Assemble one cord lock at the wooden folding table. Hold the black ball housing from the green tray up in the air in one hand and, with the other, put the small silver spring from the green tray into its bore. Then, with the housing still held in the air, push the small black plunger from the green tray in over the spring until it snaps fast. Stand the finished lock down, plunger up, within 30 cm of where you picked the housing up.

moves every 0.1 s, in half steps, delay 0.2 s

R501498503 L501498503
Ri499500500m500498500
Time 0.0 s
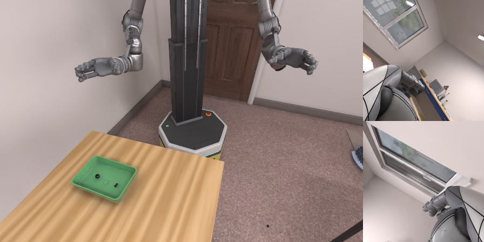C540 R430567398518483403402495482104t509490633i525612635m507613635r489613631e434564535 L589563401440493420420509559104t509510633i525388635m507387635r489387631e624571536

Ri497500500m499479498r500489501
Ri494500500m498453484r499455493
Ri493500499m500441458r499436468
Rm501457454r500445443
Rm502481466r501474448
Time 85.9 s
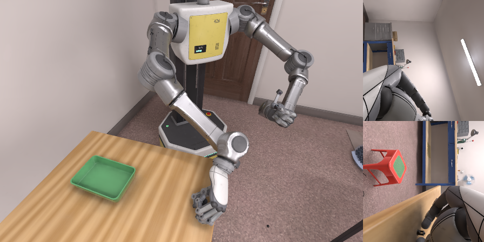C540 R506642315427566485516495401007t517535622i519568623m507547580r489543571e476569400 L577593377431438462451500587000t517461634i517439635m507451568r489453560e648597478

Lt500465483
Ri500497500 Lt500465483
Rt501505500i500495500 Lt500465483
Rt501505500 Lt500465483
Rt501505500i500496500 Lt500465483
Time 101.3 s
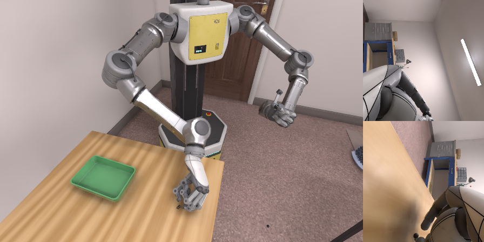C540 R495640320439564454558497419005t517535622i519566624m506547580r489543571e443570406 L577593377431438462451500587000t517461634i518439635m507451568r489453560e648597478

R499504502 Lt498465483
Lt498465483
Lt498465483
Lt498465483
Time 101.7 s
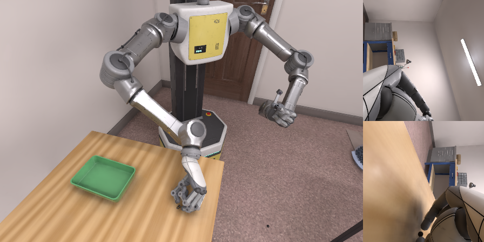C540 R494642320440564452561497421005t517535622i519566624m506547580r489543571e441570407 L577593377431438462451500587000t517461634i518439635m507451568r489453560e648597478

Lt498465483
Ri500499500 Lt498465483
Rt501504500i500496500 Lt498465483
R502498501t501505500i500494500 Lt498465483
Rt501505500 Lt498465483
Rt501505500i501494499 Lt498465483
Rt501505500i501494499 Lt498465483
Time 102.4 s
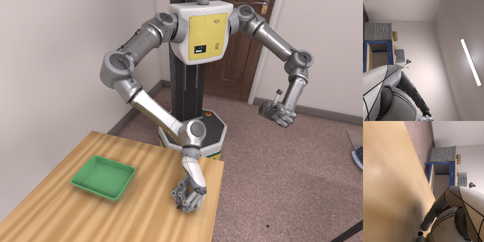C540 R494642320440564452561497421001t518538622i519563624m506547580r489543571e441570407 L577593377431438462451500587000t517461634i518439635m507451568r489453560e648597478

Rt501505500i501494499 Lt498465483
Rt500502500i500497499 Lt498465483
Rt500503498i500496497m500500498r500501498 Lt498465483
Rm500500497r500500497 Lt498465483
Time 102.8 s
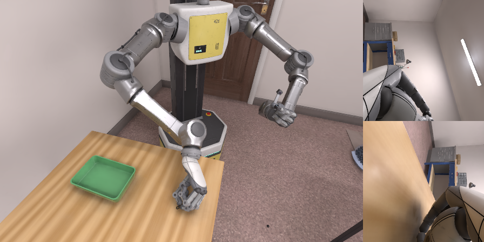C540 R494642320441564451561497421000t518543623i519560625m506547580r489543571e441570407 L577593377431438462451500587000t517461634i518439635m507451568r489453560e648597478

Ri501496498m500500496r500500497 Lt498465483
Rm500500497r500500497 Lt498465483
Lt498465483
Rm500500498r500501498 Lt498465483
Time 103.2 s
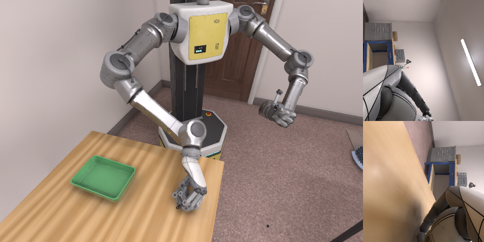C540 R494642320440564452561497421000t518542622i519560624m507547577r489543568e441570407 L577593377431438462451500587000t517461634i518439635m507451568r489453560e648597478

Lt498465483
Lt498465483
Lt498465483
Lt498465483
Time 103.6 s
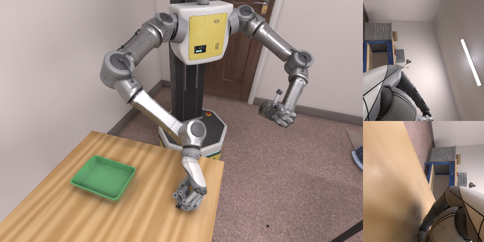C540 R494642320440564452561497421000t519544621i520558624m507547574r489544566e441570407 L577593377431438462451500587000t517461634i518439635m507451568r489453560e648597478

R501498503t499500500i500499499 Lt498465483
R503496504t499496501i499503500m500500502r500499503 Lt498465483
R503494504t499493501i499507500m500501504r500499505 Lt498465483
R503492504t499492501i499508501r500499505 Lt498465483
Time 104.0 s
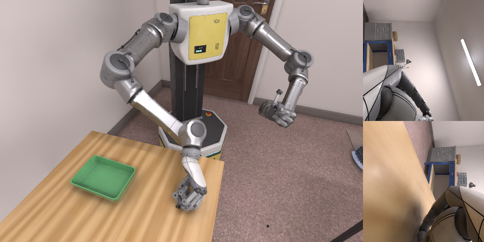C540 R494642320440564452561497421000t519544621i520558624m507547574r489545566e441570407 L577593377431438462451500587000t517461634i518439635m507451568r489453560e648597478

R503486504i499505500m500500502 Lt498465483
R504482505m500500502 Lt498465483
R504484505 Lt498465483
R503488506m500500502 Lt498465483
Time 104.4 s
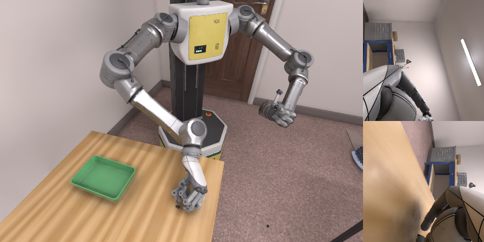C540 R494641320440564452561497421004t517537622i519565624m507548578r489543571e441570407 L577593377431438462451500587000t517461634i518439635m507451568r489453560e648597478

R503492504 Lt498465483
Lt498465483
Lt498465483
Lt498465483
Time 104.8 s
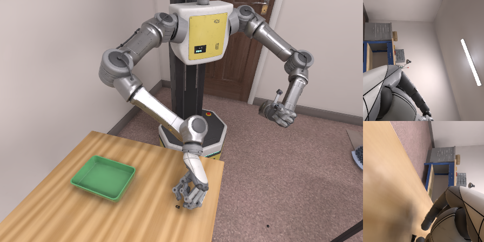C540 R495639321441564452561497421005t517536623i518566624m507547580r489543571e441569407 L577593377431438462451500587000t517461634i518439635m507451568r489453560e648597478

Lt498465483
R501496503502504496500 Lt498465483
R501496503504508493500t500501500e508496497 Lt498465483
R500492500506518483500t500502499i500498499 Lt498465483
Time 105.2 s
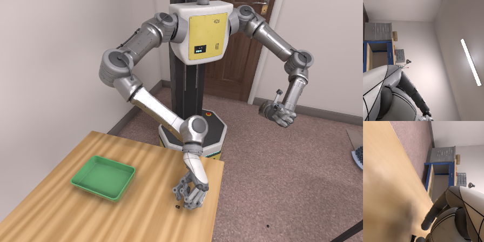C540 R495639320440564452561497421005t517536623i518566624m507547580r489543571e441569407 L577593377431438462451500587000t517461634i518439635m507451568r489453560e648597478

R499490497509528473500t500504499i500497499m500500497r500500498 Lt498465483
R500488496511534465500t500501500i500500501m499500500r500500501 Lt498465483
R498486495512538463500t500503499i500498499m500500499r500500499 Lt498465483
R496486495514538464500t500501501i500500501m500500502r500500501e512498495 Lt498465483
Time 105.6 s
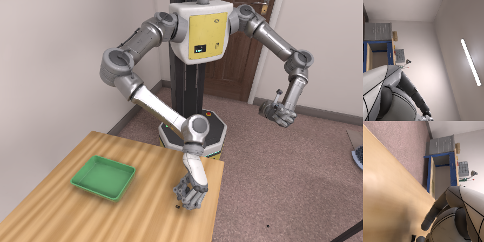C540 R495638320443573462550494413002t518537622i519565623m507547580r489543571e442568407 L577593377431438462451500587000t517461634i518439635m507451568r489453560e648597478

R497488496514536464500t500501500i500499500m500500501e513494493 Lt498465483
R499490497510530472500t500502500i500498500m500500499r500500499 Lt498465483
R499492497506520480500t500501500i500498500m500500501r500500501 Lt498465483
R500494500503510490500t500503499i500497499m500500499r500500499 Lt498465483
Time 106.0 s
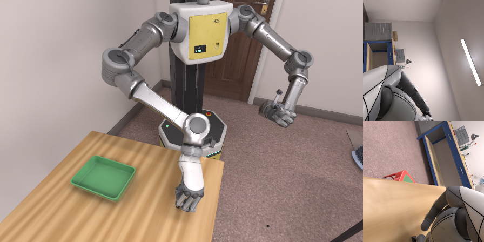C540 R495637320458590485522494403000t518539622i519564624m507547580r489543571e443567406 L577593377431438462451500587000t517461634i518439635m507451568r489453560e648597478

Rt500499500i500499500m500500501r500500501 Lt498465483
Lt498465483
Lt498465483
Lt498465483
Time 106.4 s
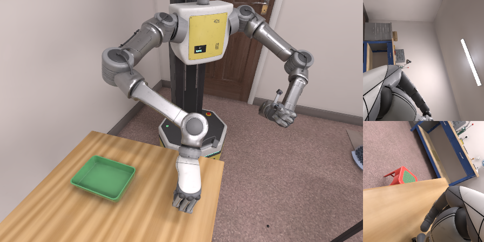C540 R495636320466594492512495401000t518541622i519562623m507547579r489543571e443567406 L577593377431438462451500587000t517461634i518439635m507451568r489453560e648597478

Rt500503500i500497500 Lt498465483
Rt501504500i501495500 Lt498465483
Lt498465483
Rt501504500i501495500 Lt498465483
Rt500501500i500498499 Lt498465483
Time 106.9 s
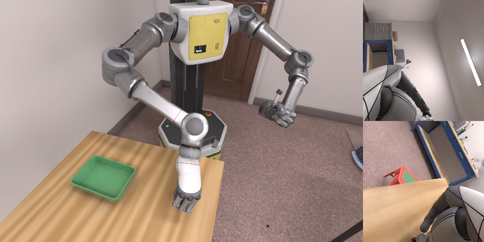C540 R495636320466594491512495401000t518542622i519560624m507547579r489543571e443567406 L577593377431438462451500587000t517461634i518439635m507451568r489453560e648597478

Rt500503499i500497498m500500498r500501497 Lt498465483
Rt500503499i500497498m500500497r500500497 Lt498465483
Rm500500496r500500497 Lt498465483
Rm500500497r500500497 Lt498465483
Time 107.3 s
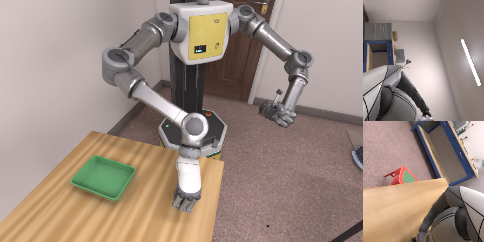C540 R495636320466594491512495401000t519544622i520557624m507547579r489544571e443567406 L577593377431438462451500587000t517461634i518439635m507451568r489453560e648597478

Rm500500497 Lt498465483
R501498503500502500500r500501498 Lt497465483
R501498503500506504500 Lt497465483
R502500501502512510500 Lt497465483
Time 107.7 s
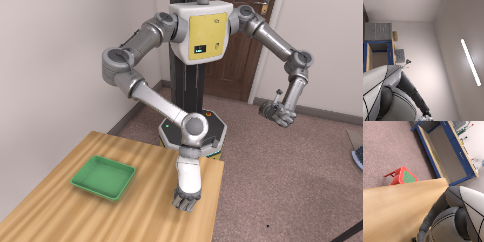C540 R495636320466594491512495401000t519544622i519557623m507547575r489544567e443567406 L577593377431438462451500587000t517461634i518439635m507451568r489453560e648597478

R503502499502520519500t500501499i500499499m500500501r500500501 Lt497465483
R504504497502528526500t500499500i500501500m500500502r500499504 Lt497465483
R504504497504532531500t499496500i499504500m500499504r500499505 Lt497465483
R504502497504534531500t500497500i500503500m500499504r500499504 Lt497465483
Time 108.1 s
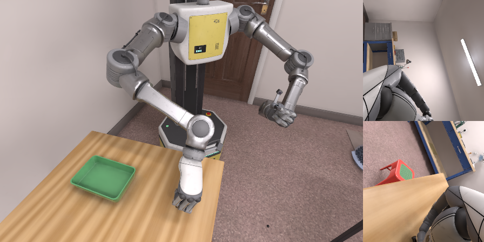C540 R495637319459591496504497400000t519544622i519557623m507547574r489545566e449568404 L577593377431438462451500587000t517461634i518439635m507451568r489453560e648597478

R504504497503536533500t499496500i499504500m500500502 Lt497465483
R504504497503534533500t500498500m499501502r500500501 Lt497465483
R503506499503528529500t500497500i500503500 Lt497465483
R500506500502520521500 Lt497465483
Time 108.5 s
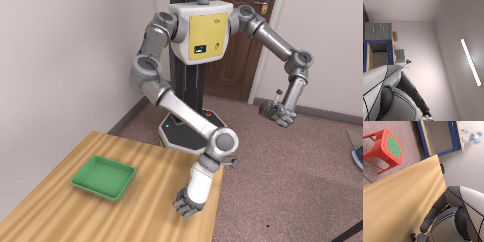C540 R494638319441580511479498402000t518541622i519561623m507546578r489543571e469573401 L577593377431438462451500587000t517461634i518439635m507451568r489453560e648597478

R498506504501510512500i500501500m500500501 Lt497465483
R497508505 Lt497465483
R495510504497500501500 Lt497465483
R497508505 Lt497465483
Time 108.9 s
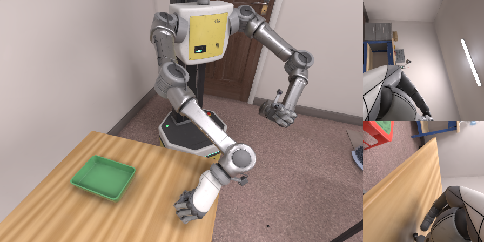C540 R494640319432569523465496407001t518538622i519563623m506547580r489543571e489579403 L578593377431438462451500587000t517461634i518439635m507451568r489453560e648597478

R500504504 Lt497465483
R498502504 Lt497465483
Lt497465483
Lt497465483
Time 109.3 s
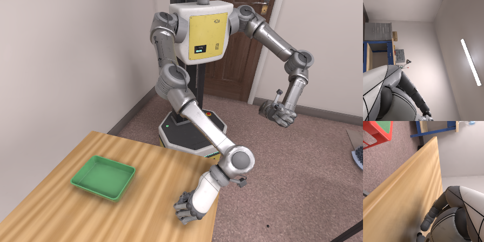C540 R494642319432569522465495407001t518538622i519563623m507547580r489543571e489581403 L578593377431438462451500587000t517461634i518439635m507451568r489453560e648597478

Lt497465483
Lt497465483
Lt497465483
Lt497465483
R497498505 Lt497465483
R496498507 Lt497465483
Lt497465483
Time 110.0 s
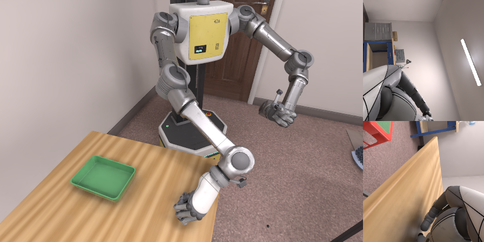C540 R494642319432569522465495407001t518538622i519563623m507547580r489543571e489581403 L578593377431438462451500587000t517461634i518439635m507451568r489453560e648597478

Lt497465483
Lt497465483
Lt497465483
R501496503 Lt497465483
Lt497465483
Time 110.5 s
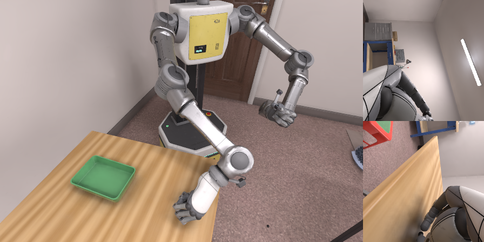C540 R493642319432569522465495407001t518538622i519563623m507547580r489543571e488581403 L577593377431438462451500587000t517461634i518439635m507451568r489453560e648597478

R501496503 Lt497465483
Lt497465483
Lt497465483
Lt497465483
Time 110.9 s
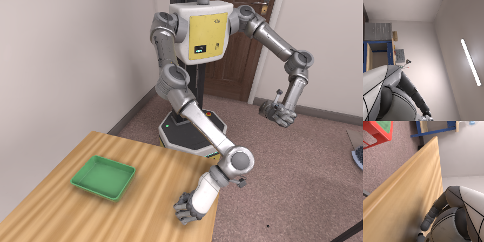C540 R494642319432569522465495407001t518538622i519563623m507547580r489543571e489581403 L577593377431438462451500587000t517461634i518439635m507451568r489453560e648597478

Lt497465483
Lt497465483
Lt497465483
Lt497465483
R499498506 Lt497465483
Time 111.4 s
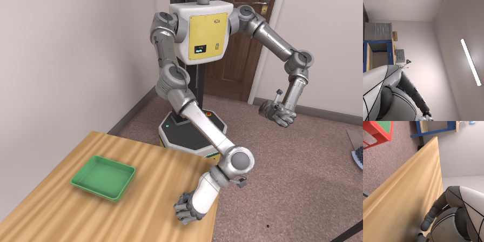C540 R494642319432569522465495407001t518538622i519563623m507547580r489543571e489581403 L577593377431438462451500587000t517461634i518439635m507451568r489453560e648597478

Lt497465483
Lt497465483
Lt497465483
Lt497465483
Ri500499500 Lt497465483
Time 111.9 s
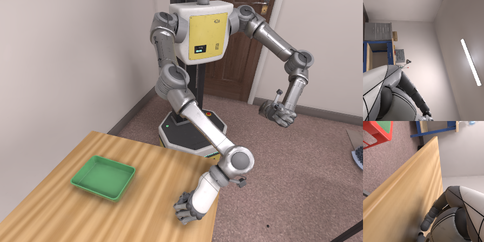C540 R494642319432569522465495407001t518538622i519563623m507547580r489543571e489581403 L577593377431438462451500587000t517461634i518439635m507451568r489453560e648597478

Rt500504500i500496500 Lt497465483
Lt497465483
Ri500496500 Lt497465483
Rt501504500i501495500 Lt497465483
Rt501504500 Lt497465483
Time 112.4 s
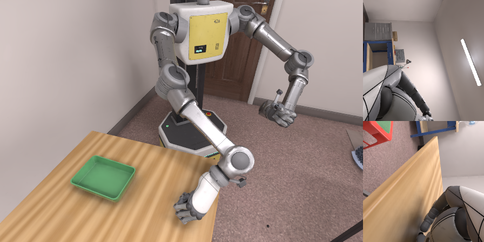C540 R494642319432569522465495407000t518540622i519561624m507547580r489543571e489581403 L578593377431438462451500587000t517461634i518439635m507451568r489453560e648597478

Rt500501500i500499500 Lt497465483
Rm500500499r500500499 Lt497465483
Rt500500499i500499498m500500498 Lt497465483
R498498504r500500498 Lt497465483
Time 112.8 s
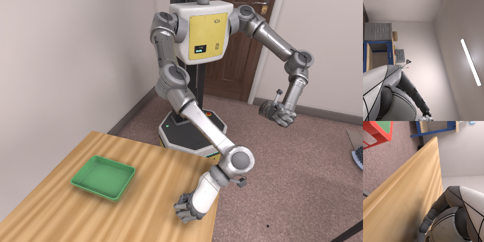C540 R494642319432569522465495407000t518542623i519559625m507547580r489543571e489581403 L578593377431438462451500587000t517461634i518439635m507451568r489453560e648597478

Rt500502499i500498499 Lt497465483
Lt497465483
Lt497465483
Rm500500499 Lt497465483
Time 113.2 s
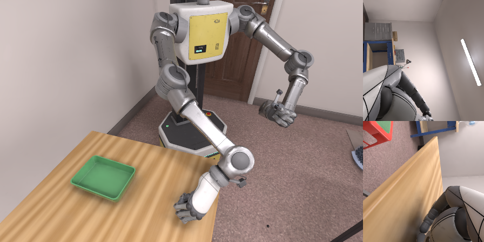C540 R494642319432569522465495407000t518541622i519559623m507547578r489543570e489581403 L577593377431438462451500587000t517461634i518439635m507451568r489453560e648597478

R498496504r500500499 Lt497465483
R498494504 Lt497465483
R500490504 Lt497465483
R500486504 Lt497465483
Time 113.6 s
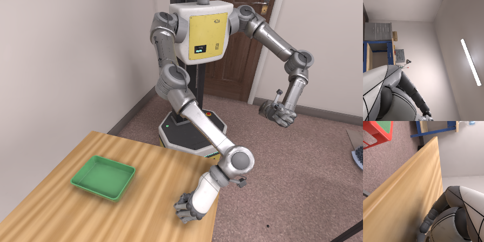C540 R494642319432569522465495407000t518541622i519559624m507547578r489543569e489581403 L577593377431438462451500587000t517461634i518439635m507451568r489453560e648597478

R500484504 Lt497465483
R498484504 Lt497465483
R498486504 Lt497465483
R500488504 Lt497465483
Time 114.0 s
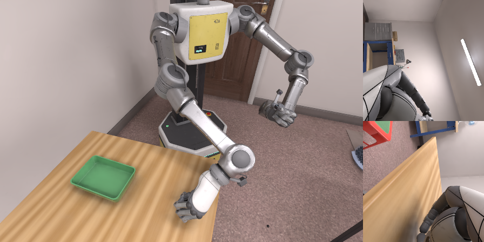C540 R494640319432569522465495407000t518541622i519559624m507547577r489543568e488580403 L577593377431438462451500587000t517461634i518439635m507451568r489453560e648597478

Lt497465483
R498494504 Lt497465483
Lt497465483
Lt497465483
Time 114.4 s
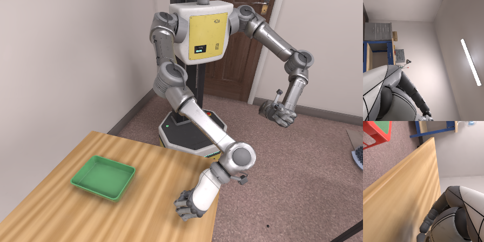C540 R494638319432570522465495407000t518541622i519559624m507547577r489543568e487578402 L578593377431438462451500587000t517461634i518439635m507451568r489453560e648597478

Lt497465483
R499494506499502497500e507494499 Lt497465483
R498490508497504494500 Lt497465483
R494480508493506487500 Lt497465483
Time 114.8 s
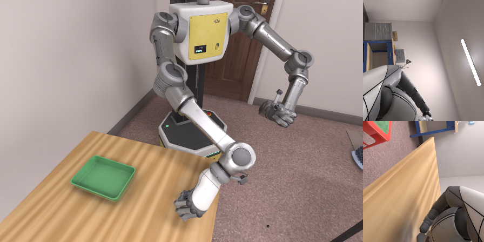C540 R494638319432570522464495407000t518541622i519559624m507547577r489543568e487578402 L578593377431438462451500587000t517461634i518439635m507451568r489453560e648597478

R492476512491508482500 Lt497465483
R488468514488512476500 Lt497465483
R488464519485514472500 Lt497465483
R488462519483514471500 Lt497465483
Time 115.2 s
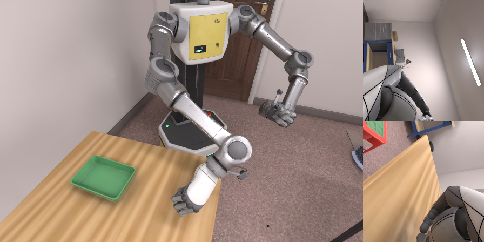C540 R493635320441578521459494409000t518541622i519559624m507547577r489543568e480574401 L577593377431438462451500587000t517461634i518439635m507451568r489453560e648597478

R486460518483514471500 L499498502t497465483
R487460516484516469500 L496500500t497465483
R489462517484516469500 L488500498501498498500t497465483
R488464519484514469500 L472502492502498496500t497465483
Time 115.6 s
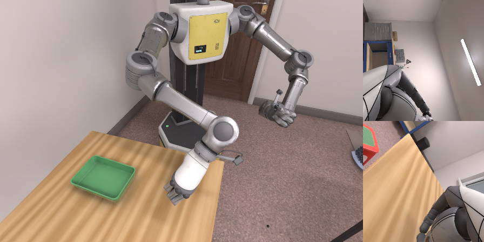C540 R491627323461591516449493414000t518541622i519559624m507547577r489543568e463568401 L577593377431438462451500587000t517461634i518439635m507451568r489453560e648597478

R488462519483514471500 L459506488502496496500t497465483
R486462518483514471500e444484516 L444508482503496495500t497465483
R486464518484514469500e446484517 L431512478504496493500t497465483
R488462519484514469500 L422512473506494492500t497465483
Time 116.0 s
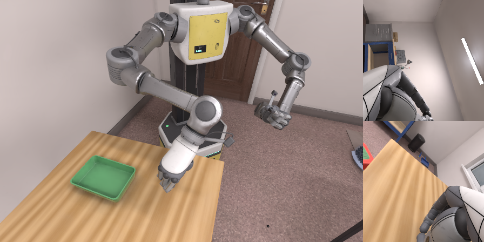C540 R490620326483598507439495421000t518541622i519559624m507547577r489543568e449565404 L570595375431440460450501586000t517461634i518439635m507451568r489453560e644599476

R492464520483514471500 L418512471506494492500t497465483
R497462523483514471500 L418514471506494492500t497465483e432514465
R501460528484514469500 L417514473507494490500t497465483
R504458531484514469500 L417514473507494490500t497465483
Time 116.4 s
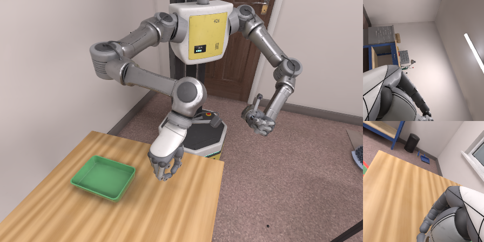C540 R488613330506600495431500428000t518541622i519559624m507547577r489543568e436562409 L554598368429446455447500585000t517461634i518439635m507451568r489453560e632604470

R508458533483514471500 L418512471505494491500t497465483
R509458534485514472500 L416512470506494492500t496465483
R509460534486514470500e465488525 L417514473507492490500t496465483
R511460535484514469500 L419514474507492490500t496465483
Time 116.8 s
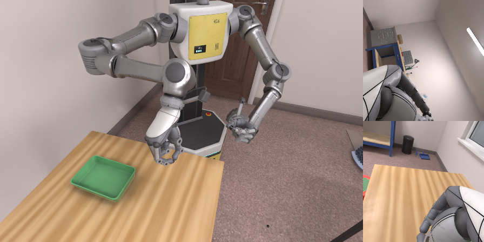C540 R490604335526595481424508435000t518541622i519559624m507547577r489543568e425560414 L535602361427452450443501582000t517461634i518439635m507451568r489453560e617606463

R511460535483512471500 L422512473506494492500t496465483
R510466532484512474500 L425508475505496494500t496465483e411488481
R510472528488510476500 L431506476505496494500t496465483e415476481
R513484523491508482500 L441500479t496465483e422472482
